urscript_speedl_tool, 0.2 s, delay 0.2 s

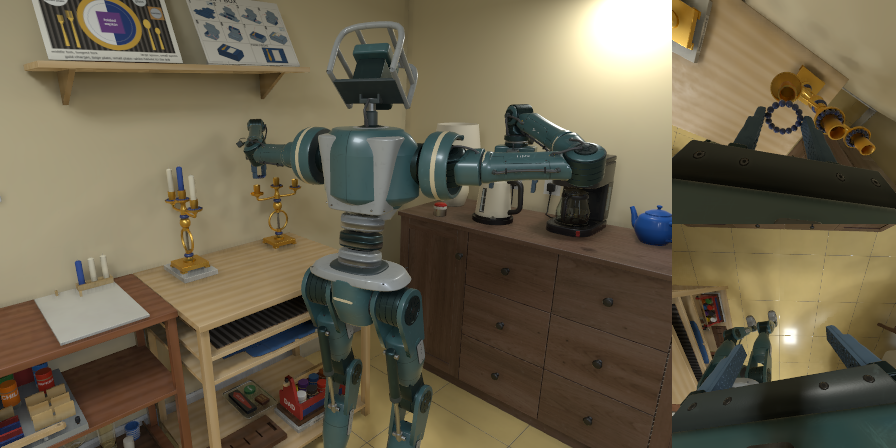R 525 287 1337, 0 100 0, 83 0 -55, 110. L -341 352 1961, 1 100 1, 50 -1 87, 50. Base. Camera 696, 0 28 96, 100 2 0

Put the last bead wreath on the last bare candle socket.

speedl(in_tool([0.000, 0.000, 0.000, 0.00, 0.00, 0.00]), a=5) # right
rq_move(0) # right
speedl(in_tool([0.010, -0.003, 0.043, 0.00, 0.00, 0.00]), a=5) # left
rq_move(163) # left
set_base([0.000, 0.000, 0.00])
